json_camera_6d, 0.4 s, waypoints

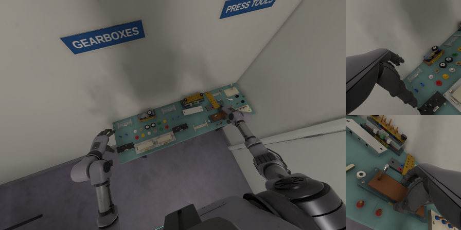R 402 -3 972, -2 36 93, -34 -88 33, 57, tips 15 10 124, 24 82 125, 5 82 125, -12 42 58, -28 40 52. L -354 154 693, 1 14 99, 10 98 -14, 96, tips 15 12 123, 26 -105 124, 5 -106 125, -16 -106 122, -40 -102 103. Base. Camera 933, 0 -36 -93
{"right": {"position": [0.402, -0.003, 0.972], "rotation": [-0.941, 0.309, -0.138, -0.338, -0.880, 0.334], "gripper": 0.057, "thumb": [0.015, 0.010, 0.124], "index": [0.024, 0.082, 0.125], "middle": [0.005, 0.082, 0.125], "ring": [-0.012, 0.042, 0.058], "little": [-0.028, 0.040, 0.052]}, "left": {"position": [-0.354, 0.154, 0.693], "rotation": [0.995, -0.101, 0.002, 0.100, 0.985, -0.141], "gripper": 0.096, "thumb": [0.015, 0.012, 0.123], "index": [0.026, -0.105, 0.124], "middle": [0.005, -0.106, 0.125], "ring": [-0.016, -0.106, 0.122], "little": [-0.040, -0.102, 0.103]}, "base": [0.000, 0.000, 0.000]}

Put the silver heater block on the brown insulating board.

{"right": {"position": [0.402, -0.007, 0.963], "rotation": [-0.942, 0.307, -0.138, -0.336, -0.880, 0.337], "gripper": 0.059, "thumb": [0.015, 0.009, 0.124], "index": [0.024, 0.084, 0.125], "middle": [0.005, 0.084, 0.126], "ring": [-0.012, 0.040, 0.065], "little": [-0.027, 0.038, 0.058]}, "left": {"position": [-0.354, 0.154, 0.693], "rotation": [0.995, -0.101, 0.003, 0.100, 0.985, -0.141], "gripper": 0.096, "thumb": [0.015, 0.012, 0.123], "index": [0.026, -0.105, 0.124], "middle": [0.005, -0.106, 0.125], "ring": [-0.016, -0.106, 0.122], "little": [-0.040, -0.102, 0.103]}, "base": [0.000, 0.000, 0.000]}
